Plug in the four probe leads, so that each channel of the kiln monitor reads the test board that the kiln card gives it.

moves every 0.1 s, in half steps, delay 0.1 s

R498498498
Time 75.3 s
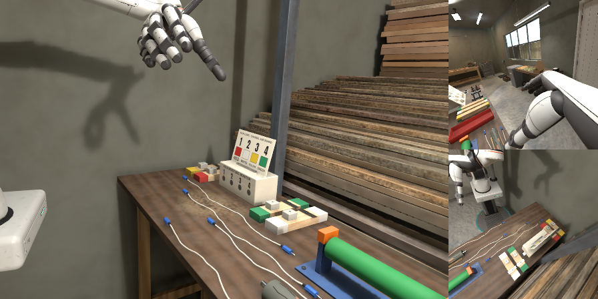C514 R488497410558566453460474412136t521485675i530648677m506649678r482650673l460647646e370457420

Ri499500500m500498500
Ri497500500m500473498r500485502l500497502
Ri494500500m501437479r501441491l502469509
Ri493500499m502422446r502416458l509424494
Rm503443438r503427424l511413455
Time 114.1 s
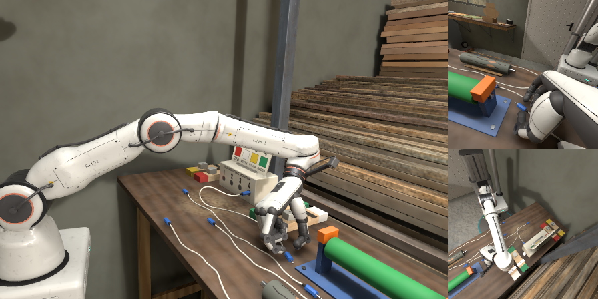C514 R544610427520590462413499451015t524541654i524592656m509561605r486557593l470555584e459537446

R492506497
R493508495t501503499i501497499m500500498r500500498l500500498
R493508495t501500500i500499500m500501501r500501500l501500500
R495508495t500502499i500497499m500500499r500500499l501500499
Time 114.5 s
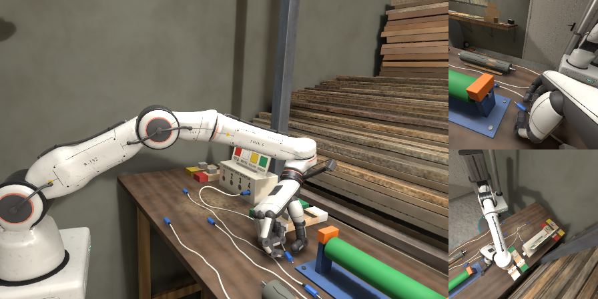C514 R543611426521590462413499450012t524543654i525591656m509561604r486557593l470555584e458536446

R494508497t500500501i500500501m500500502r500500502l500500501
R494508497t500500501r500500501l500500501
R494506497
R498498500
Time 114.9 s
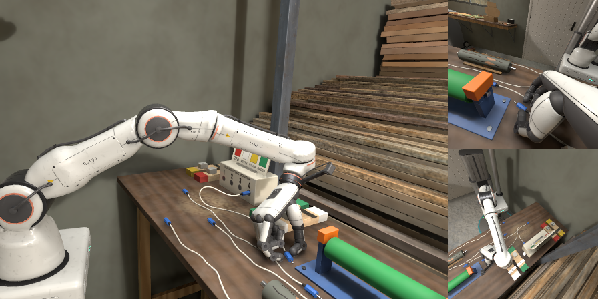C514 R542613426521590462413499450010t525544654i525589656m509561605r486557594l470555584e458535445

Ri499502501
hold
Ri499501500
hold
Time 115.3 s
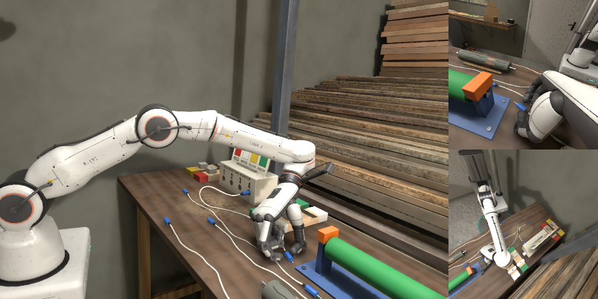C514 R542613426521590462413499450011t525543655i525590657m509561605r486557594l470555585e458535445

hold
R498500498t499499500
Rt499503500i500498500
Rt500505500i501495500
hold
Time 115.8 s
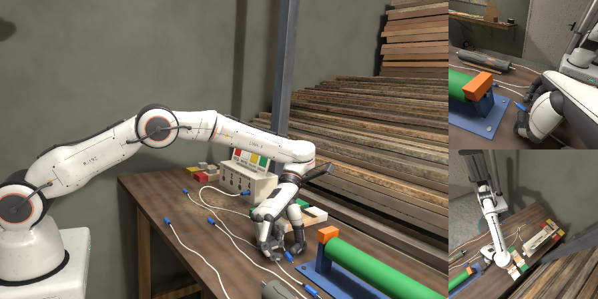C514 R542613426521590462413499450011t525543654i525590656m509561605r486557594l470555585e458535445

Ri501495500
Rt499502500i500495500
Ri500495500
Rt499502500i500495500
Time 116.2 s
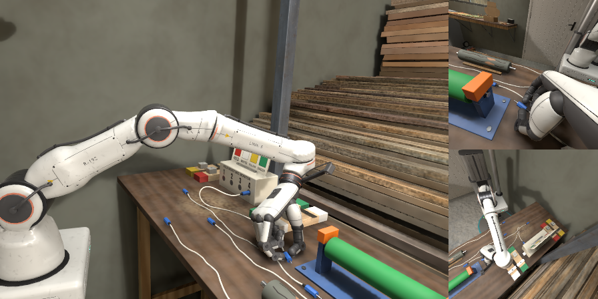C514 R542613426521590462413499450003t525548654i526583657m509561605r486557594l470555585e458535445

Rt500499500i500499500
Rt500502499i500497498m500500499r500500498l500500499
Rt501505498i501495497m500500495r500500496l501500496
Rt500506498i501493497r500500496l501501496
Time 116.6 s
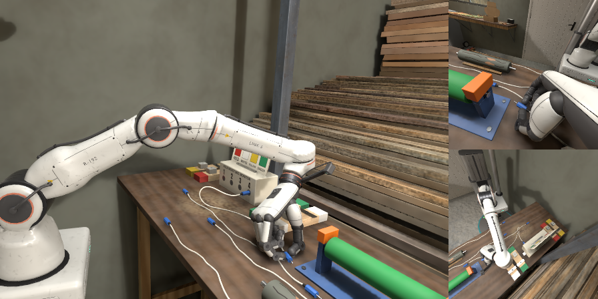C514 R542613425521590462413499450001t524549654i526581656m509561605r486557593l470555584e458535445

R498500500m500500495r500500496l501501496
Rt500503499i500497499m500500495r500500496l501501496
Rr500500496
R498500500500498500500t501504499m500500496r500501496l500501497
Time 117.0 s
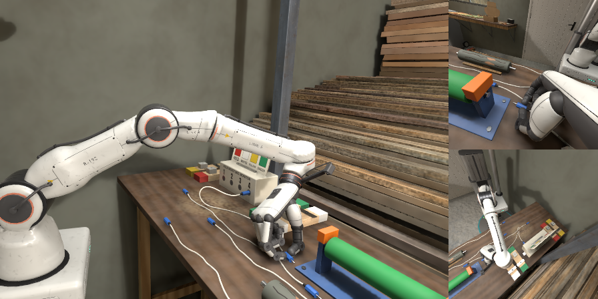C514 R542613426521590462413499450000t524550654i526580656m509562598r486557588l470556579e458535445

Ri501496499m500500496r500501496l500501497
Rt501505498i501495498m500500496r499501496l500501497
Rt500507497i501494497m500500496r499501496l500501497
R496492499502502500500t500509497i501492496m500501497
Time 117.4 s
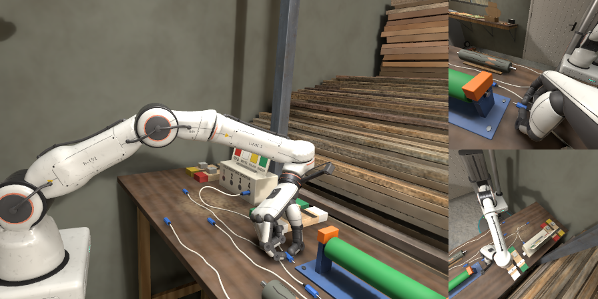C514 R542613426521590462414499449000t525550654i526580656m510562593r486558583l470558575e458535446

R492482503504502501500t501509497m500501497r500502498l500501498
R481468507514506502500t501507498i501493497m500502498r500502498
R467460516525510506500t502504499i501496498m500502498l500501499
R454458528537514509500r499502499
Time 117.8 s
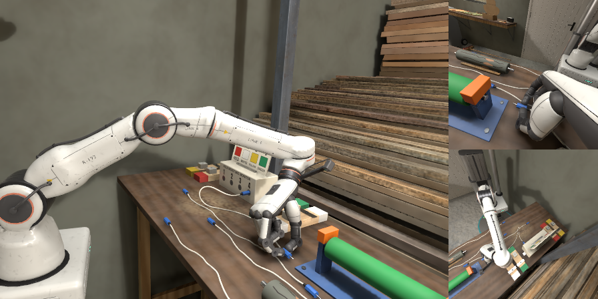C514 R539609427519593469412501452000t524551654i526580656m510563590r486560580l469559573e455530443

R448462541545518510500i501495498
R448464549547520511500t501506497i501494497
R454466556547520509500i501493497
R458468565549522509500t501507497i501492496
